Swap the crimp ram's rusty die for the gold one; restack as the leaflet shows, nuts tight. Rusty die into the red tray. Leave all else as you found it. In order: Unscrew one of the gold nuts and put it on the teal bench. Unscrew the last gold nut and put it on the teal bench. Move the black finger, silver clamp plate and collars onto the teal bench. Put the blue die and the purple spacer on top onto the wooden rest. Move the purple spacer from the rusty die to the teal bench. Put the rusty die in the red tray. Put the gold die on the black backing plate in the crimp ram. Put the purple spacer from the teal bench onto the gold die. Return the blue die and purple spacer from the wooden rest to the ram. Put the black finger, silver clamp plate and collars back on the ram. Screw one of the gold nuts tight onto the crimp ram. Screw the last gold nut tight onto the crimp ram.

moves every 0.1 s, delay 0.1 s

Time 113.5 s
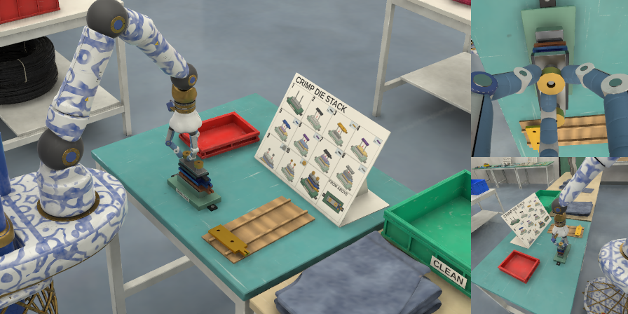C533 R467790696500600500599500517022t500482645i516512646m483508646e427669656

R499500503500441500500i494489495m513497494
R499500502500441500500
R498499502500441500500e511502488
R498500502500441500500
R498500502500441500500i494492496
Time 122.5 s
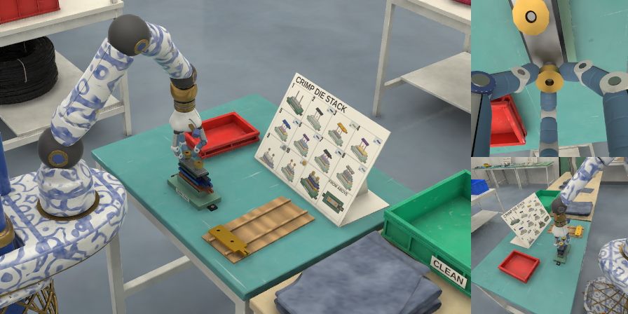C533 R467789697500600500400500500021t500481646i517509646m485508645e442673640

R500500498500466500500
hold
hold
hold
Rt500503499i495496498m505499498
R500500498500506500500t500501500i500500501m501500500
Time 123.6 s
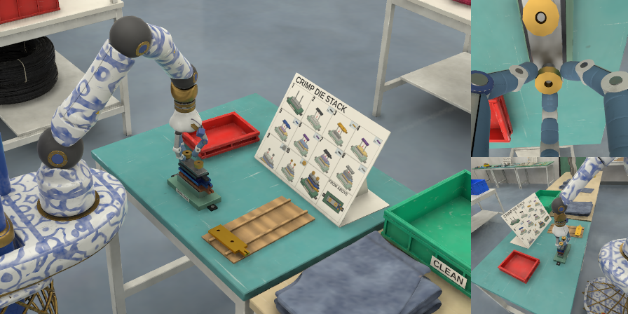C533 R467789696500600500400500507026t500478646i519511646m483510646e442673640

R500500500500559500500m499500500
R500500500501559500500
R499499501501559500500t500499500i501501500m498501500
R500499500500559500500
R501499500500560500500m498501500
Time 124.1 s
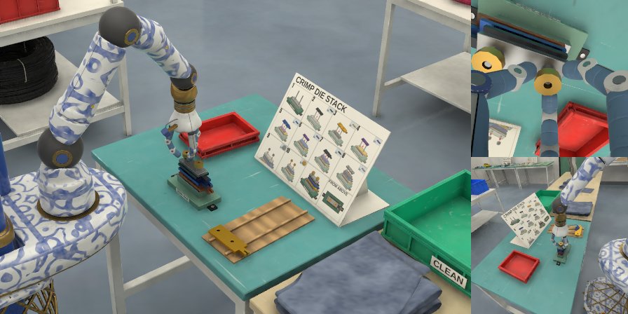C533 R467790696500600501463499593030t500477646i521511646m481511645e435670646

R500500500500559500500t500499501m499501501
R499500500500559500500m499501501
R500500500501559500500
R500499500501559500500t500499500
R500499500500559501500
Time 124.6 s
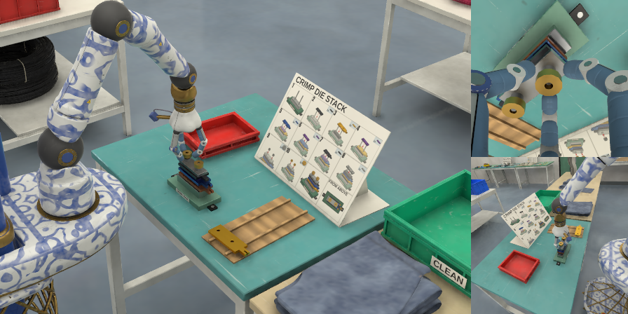C533 R467790696500600500568499573033t500475647i522512646m479512646e429669652

R500500501500559501500
R500500501500559500500m499500500
R499500500500559500500
R499500500500559500500
R500500500500560500500
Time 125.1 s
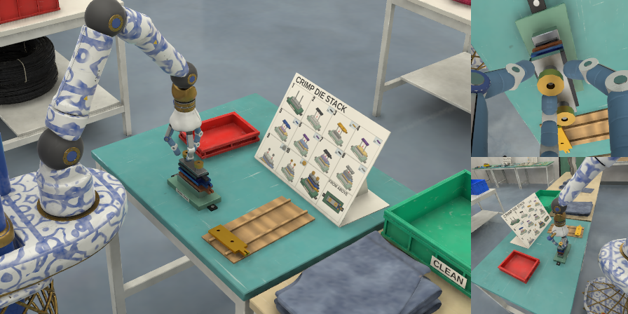C533 R467789696500600500596500471034t500474646i522512646m478512646e425669657

R500500500500559500500
R500500500500559500500
R500500500500559500500
R500499500500559500500
R500499500500559500500
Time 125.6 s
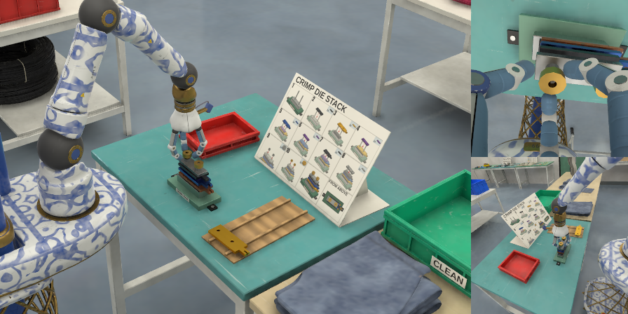C533 R467790696500600500515500401034t500474646i522512646m478513646e421669662

R500500500500555500500i500501500
R499500500500534500500
R500500500500512500500
R500500500
hold
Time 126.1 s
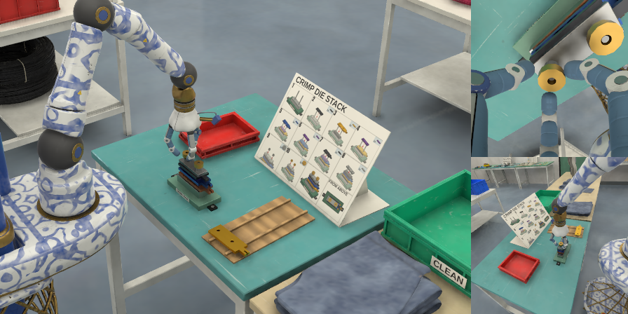C533 R467789696500600501443500418035t500474646i522513646m478513646e417670665

Rt500503500i498499500m502499500
R500500500500499500500t500505500i496498500m504498500
R500500500500498500500
R500500500500497500500t500505500i501500500m504498500
R500500500500495500500t500504500m504498500
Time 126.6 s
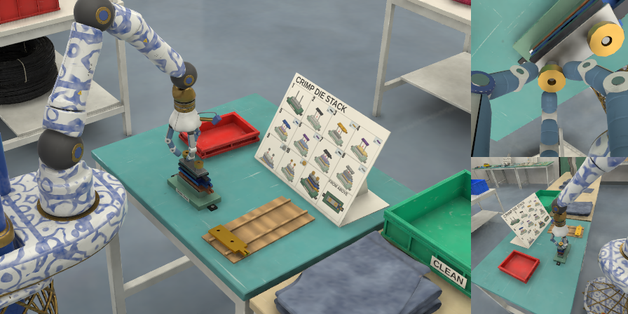C533 R467790696500600500445500417028t500479646i520512647m481511646e417670666

R500500500500491500500t500502499i496497498m503499499
R500500500500485500500t500504498i491494497m506497497
R500499500500470500500t500502498i493496498m503498498
R500499500500455500500t500503499i494496498m503498499
R500499500500446499500t500504498i494494497m504498498
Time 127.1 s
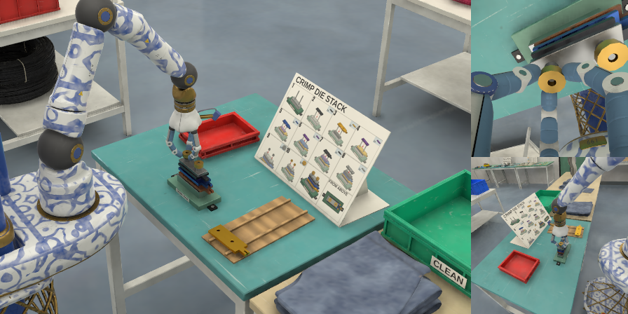C533 R467790696500600500479500402022t500482646i518513646m484508645e418669664

R500499500500443499500i493492497m506498498e509498487
R500499500500442500500t500505498i492491496m508497496
R501499501500442500500t500505498i491490495m509496496
R501499501500441500500t500506498i491490495m511496495
R501499501500442500500t500507497i491489494
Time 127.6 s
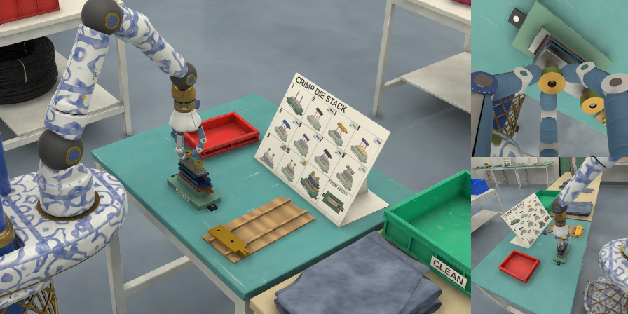C533 R467790696500600500576500435021t500483645i517512646m484508645e423669659

R500499502500442500500
R500499502500441500500m512496494
R500499502500441500500
R500499502500442500500i492489495m513497494
R499499502500442500500
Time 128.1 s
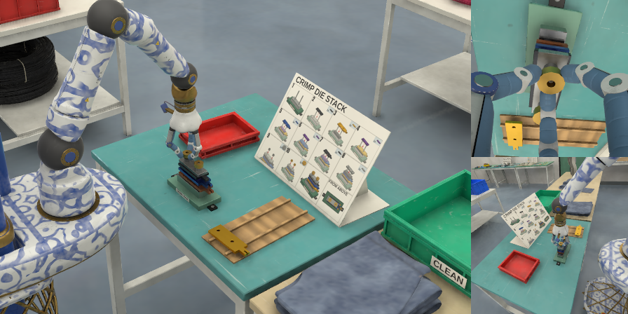C533 R467789696500600500592500539021t500483645i516512646m483507645e427669654

R499499502500442500500
R499499502500442500500
R498499502500441500500
R498500502500441501500e512503488
R498500501499442501500
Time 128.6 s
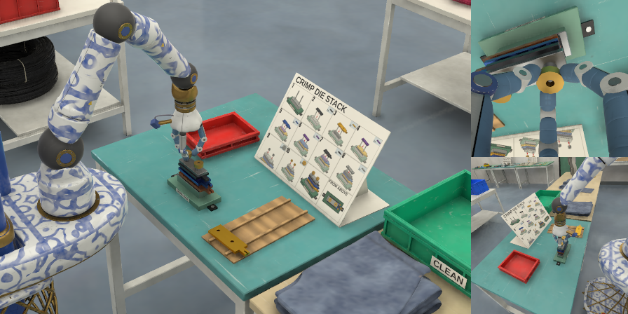C533 R468789696500600501507499600021t500482646i517511646m484507645e431669650

R498499501499442500500t499508497i493490495m513499495
R497500500500442500500
R498500499500441500500
R498500499499441500500
R498500499499442500500
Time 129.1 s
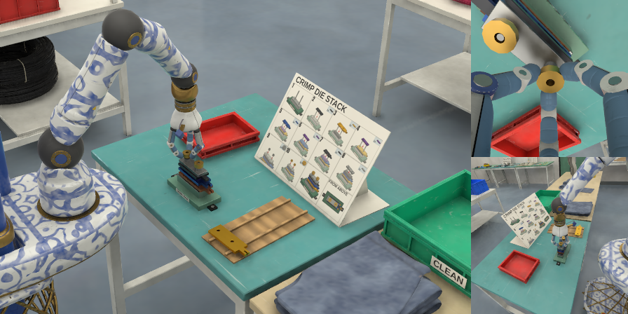C533 R468789697501600501414500552021t500482646i518510646m485508645e437671644

R498500498499442501500e515507484
R499500498499442501500t499508496i490491494m510498495
R500500498500446501500
R500500497500466500500
hold
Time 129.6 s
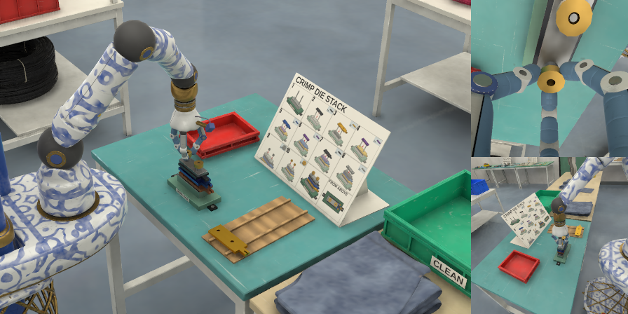C533 R467789697500600501412500453021t500482646i518510646m485508645e445675637

R500500498
R500500498500500500500
Rt499508497m510497495
R500500500
hold
hold
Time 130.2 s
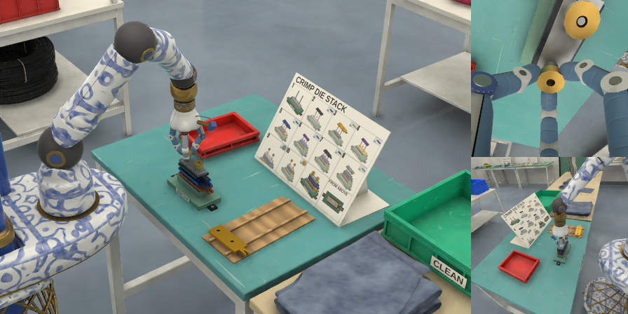C533 R467789697500600501414501449021t500482646i518510646m485508645e445675636

hold
R500500500
hold
Rt499507497m509496496
hold
Rt499507497m508496496
R500500499t500503499i495495498m504498499
R501500498500502500500t500499500i500501500m500501500
R501500498500517500500i501501500m499501500
R500500498500540500500t500499500i502501500
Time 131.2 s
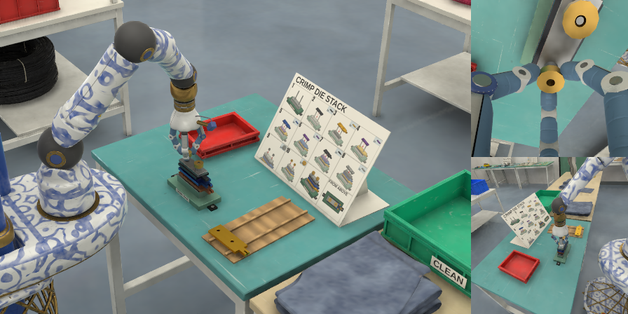C533 R467789697500600501412501453023t500480646i519510646m484508646e445675636

R500500499500554501500t500499500i502501500m499501500
R500499499500558501500t500498499i503501500m498501499
R500499500500559500500t500498499i501501500
R500499500500559499500m498499499
R500500500500558500500m499499500
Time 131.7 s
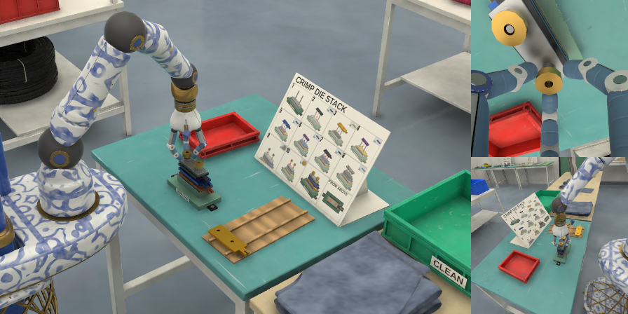C533 R467789696500600500414500551029t500477646i522512646m482511645e439672642

R500500500501558500500t500499501m498501501
R500500500501558500500m499501501
R499499501500558500500
R499499501500558500500t500499500m499501501
R500500500500558500500i501501500m498501501
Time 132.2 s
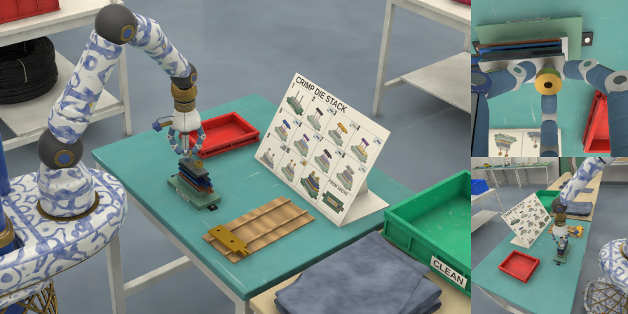C533 R467789696500600500506500600031t500476646i521512646m480511646e433670648

R500500500501558500500t500499500
R500499500501559500500m499501500
R499499500500559501500m499501500
R500500500500558501500
R500500500500558500500
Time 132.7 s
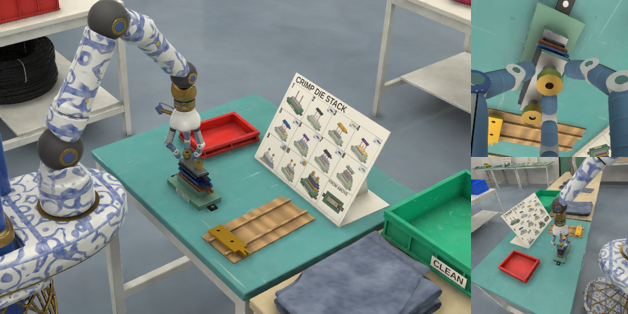C533 R467789696500600500592500539034t500475646i522513646m478512646e428669653

R500500500500558500500
R499500500500558500500
R500500500500558500500
R500499500500559500500
R500500500500559500500
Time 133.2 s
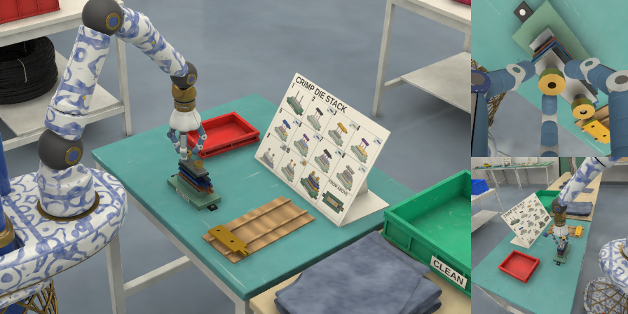C533 R467789696500600500576500436034t500475646i522513646m478513646e424669658

R499500500500558500500
R499500500500558500500
R500500500500558500500
R500500500500558500500
R500500500500543500500
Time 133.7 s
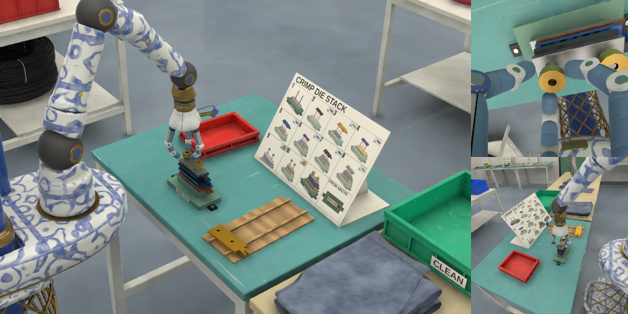C533 R467789696500600500477500403034t500475646i522513646m478513646e419669663

R500500500500519500500
hold
hold
hold
R500499500500499500500t500504500i496498500m504498500
R500499500500498500500
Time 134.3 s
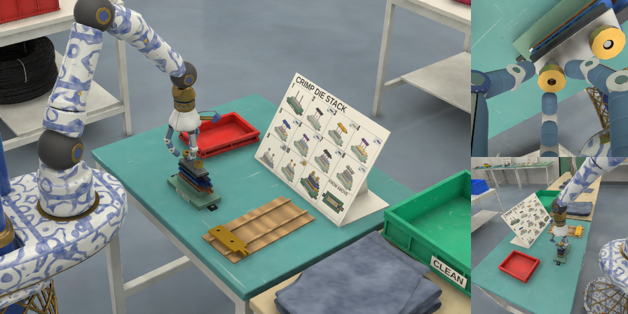C533 R467789696500600500451500413033t500476646i522513646m478512646e417670665

R500500500500496500500t500504500i496498500m504498500
R500500500500495500500t500504500i501500500m504498500
R500500500500492500500t500501500i498498499m501499499
R500500500500485500500t500504498i493495497m505497497
R500500500500470500500t500504498i491495497m506497497
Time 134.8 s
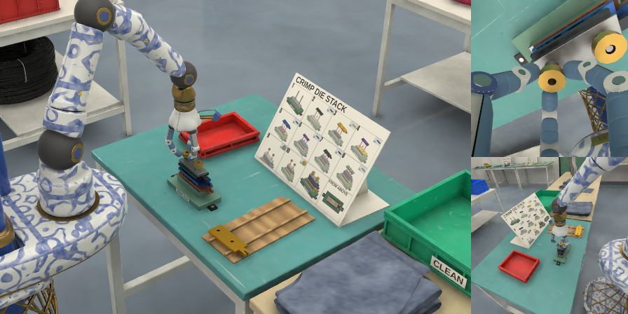C533 R467789696500600500461500408026t500480646i520512647m483510646e418669664

R500499500500455500500t500504498i492495497m506497498
R500499500500446499500t500505498i491493496m506497498
R500499500500444499500t500506497i490491494m508496496
R500499500500443500500t500507497i489490494m510496495
R500499501500442500500t500507497i488489493m512495494e511499488
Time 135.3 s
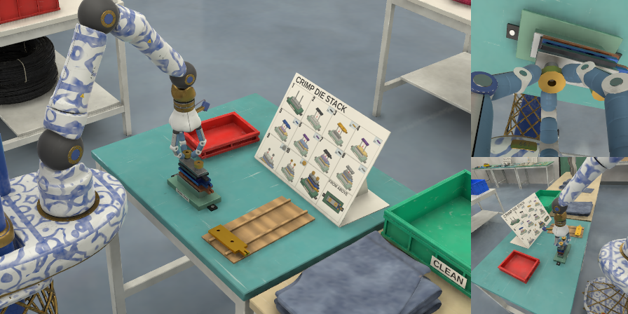C533 R467789696500600500548500412021t500483645i517512646m484508645e421669661

R500499501500443500500t500508496i487488492m514494493
R500499501500443500500i487487492
R500499502500442500500i488487492m514495493
R500499502500443500500
R500499502500442500500
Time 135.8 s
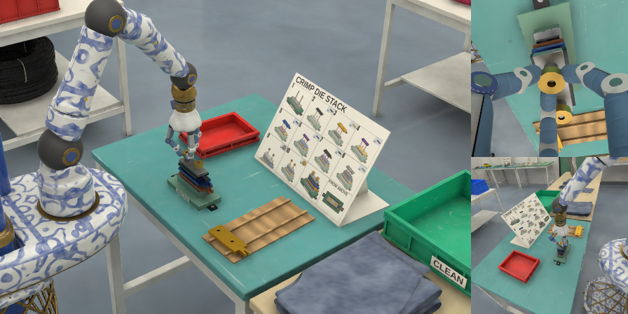C533 R467789695500600500600500501020t500483645i516512646m484507645e426668655

R499499502500442500500m515496493
R499499502500443500500
R498499502500442500500
R498499502500442500500i490487493
R498499502499443500500
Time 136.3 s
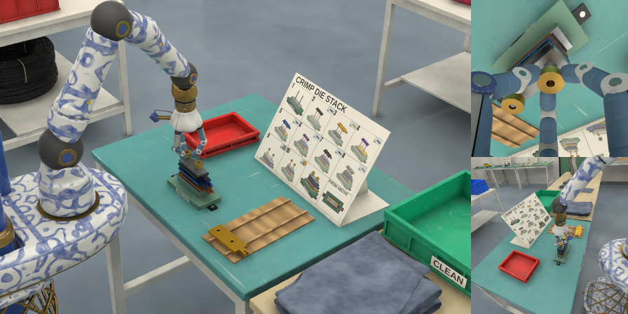C533 R468789696501600501546499589021t500482645i516511646m484507645e430669651

R498500501499443500500
R497500500499442501500
R497500499499443501500
R497500499499443501500e512504487
R497500499500443500500
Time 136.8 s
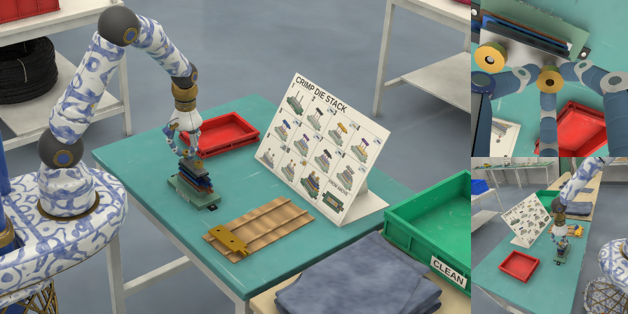C533 R468789696500600500443500582020t500481645i518509646m485507645e434670646

R498499498500442500500
R498499498499443500500
R499499498499443501500
R499499498499443501500i487491493m513497494
R500499498499447500500
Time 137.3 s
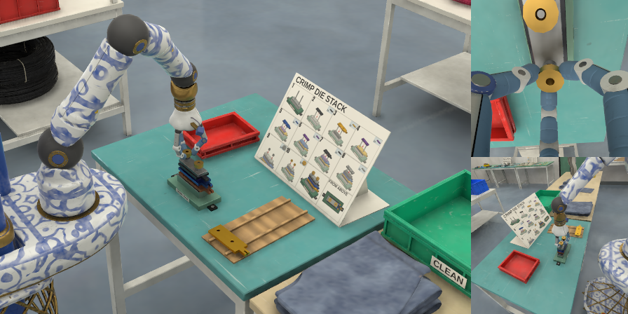C533 R467788697500600501401500488020t500481645i519508646m486507644e441672640

R500499498499467500500
R500500498500488500500
hold
hold
R500494498500519500500
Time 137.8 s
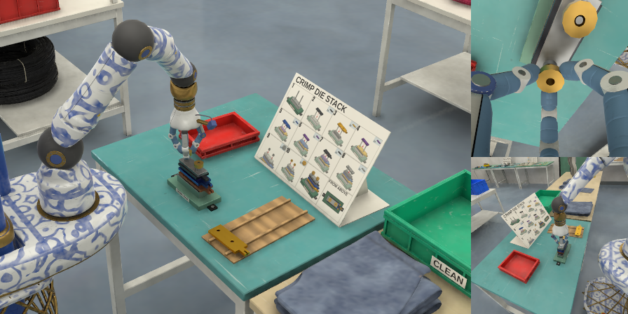C533 R467788697500600501414501449020t500481645i519509646m486507644e444674636

R501487499500537500500
R505485502500544500500
R510488507500544500500i485491492m511496494
R517495511500544501500
R522502514500544500500
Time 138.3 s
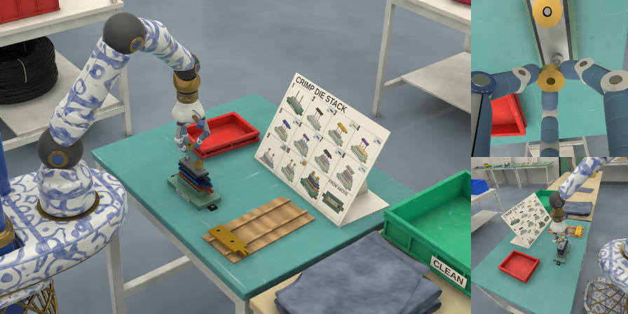C533 R470783698500600500401500514020t500481645i519509646m487508644e439671639

R522508515500543500500
R521512515500542500500m510495495
R520516514501543499500
R518519512501543499500
R516520511500543499500
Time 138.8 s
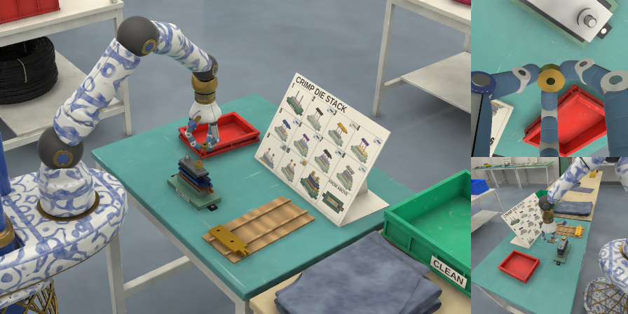C533 R481789707500600500443500582020t500481645i519509646m487507644e445677650

R515522510500543499500
R513524509501543499500
R511526507501543499500
R508527505501543500500
R506527505501543500500
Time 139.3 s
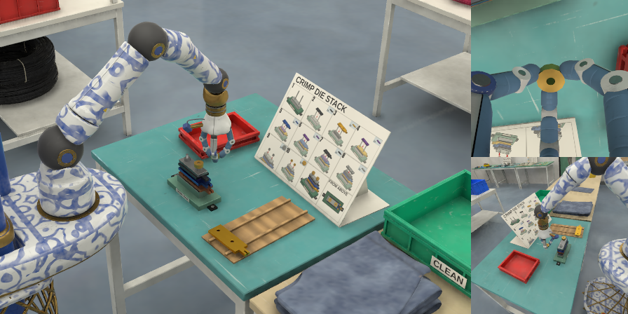C533 R489803711500600500521500598020t500481645i519509646m487507644e449686662

R504525503500543499500
R502522502500540499500i484492492m510495495
R500517501500525499500
R500512500
R500509500501501500500t500508497i487492493m508496496
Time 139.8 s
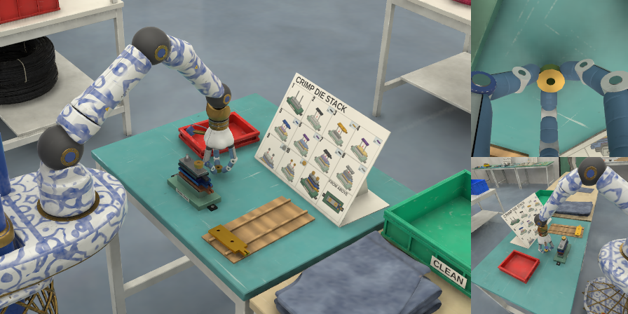C533 R490815713500600499575500566020t500481645i519509646m486507644e450693671

R500507500t500506498i490494495m505498497
R500504500
Rm506498497
Ri490493495
hold
Rt500504498i492495496m505498498
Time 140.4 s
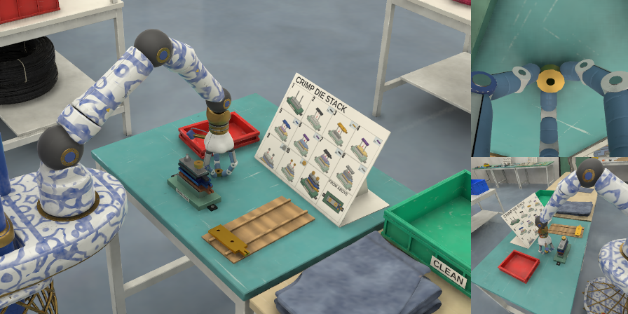C533 R490817713500600500575500566021t500481646i519510646m486507644e451695672

R500500500500501500500t500502500i497498499m502499500
Rt500499500i501500500m499500500
Rt500499500i501501500m499501500
R500498500500499500500t500498500i501501500m498501500
R500494500t500498500i502501500m498502500
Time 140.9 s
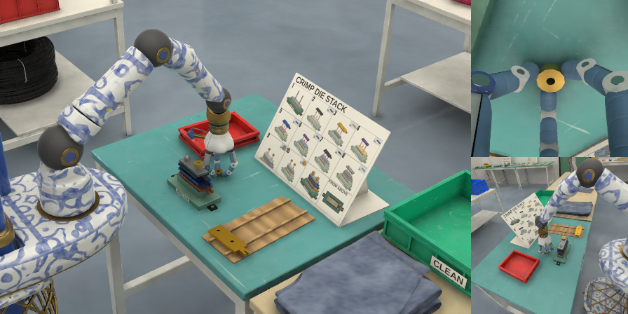C533 R490817713500600500575500566025t500479646i520511646m484508645e451695672

R499488500500501500500t500495500i504502500m495503500
R499482499500512500500t500495500i504502500m494504501
R500478499500524500500t500495500i502502500m495504501
R499475499500535500500m496503501
R498474498500543501500
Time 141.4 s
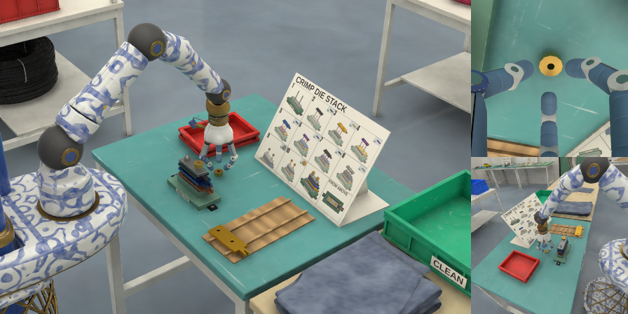C533 R490809712501600500589499546037t500473646i524513646m478512646e447691671

R497473496500546501500m498501501
R497472494500547500500
R496473492500547500500
R495475490500548501500
R494476488500548501500
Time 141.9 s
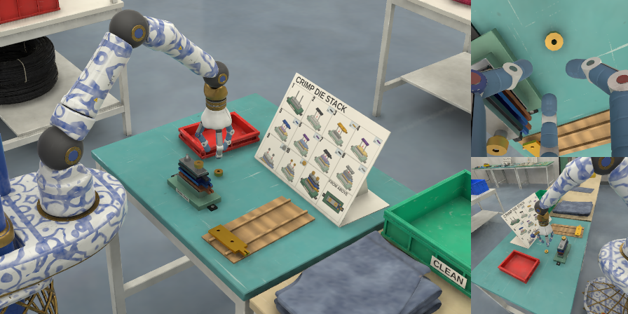C533 R488794709500600501592500461039t500472646i524514646m476514647e437682671

R491479484500547500500
R490482481500547500500
R489486479499548501500
R489490478499548501500
R488493476500547501500
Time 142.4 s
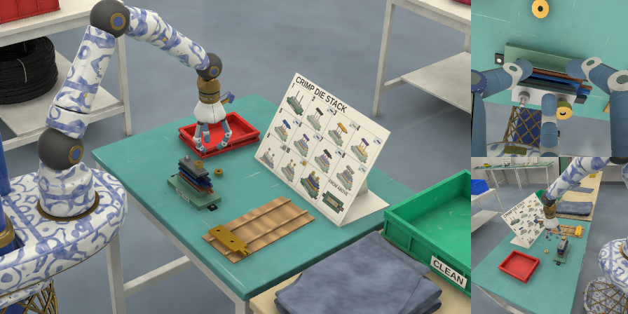C533 R484784699500600500526500403039t500472646i524514646m476514647e426674668

R487497475500547501500
R488501476499546501500
R490503479499541500500
R491503483499534500500
R494502488499524501500e497497496
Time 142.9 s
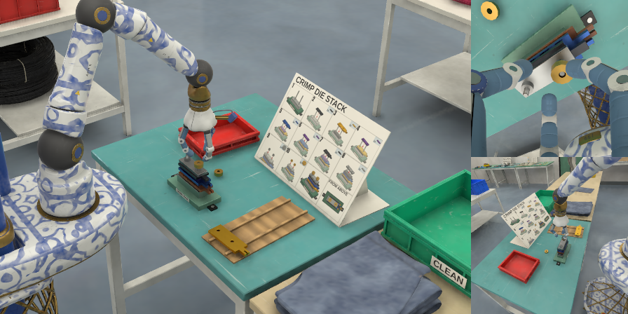C533 R478784687501600501446501416039t500472646i524514646m476514647e418670665

R497502493500514501500e500499497
R499502497500506500500
R499500499
hold
R500500500
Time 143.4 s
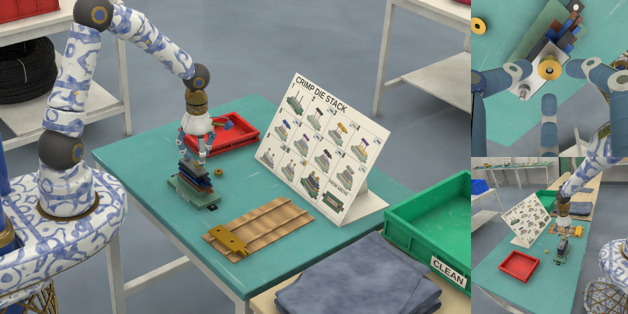C533 R477784684500600500431500427039t500472646i524514646m476514647e417669664

R500501501t500501500i499500500m501500500
R500506500t500503499i495497498m505498498
R501511500t500501500i499500500m501500500
R501514500t500503499i495497498m505497498
R500513500t500499501i502501501m499501501
R499508500
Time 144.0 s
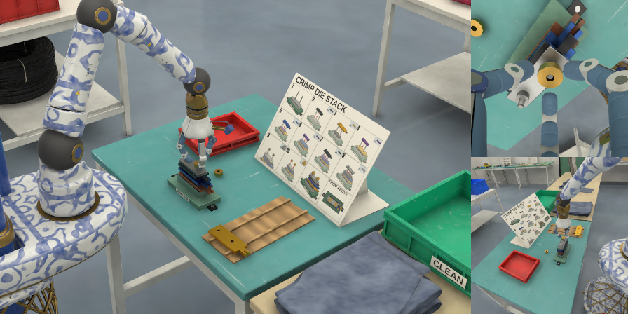C533 R477789684500600500431500427034t500474646i521512646m478513646e419671666

Rt500499501
hold
Rm499500500
Rt500503500i498499500m502498500
Rt500508500i493496500m507495500
R500500500500498500500t500502499i498499499m502499499
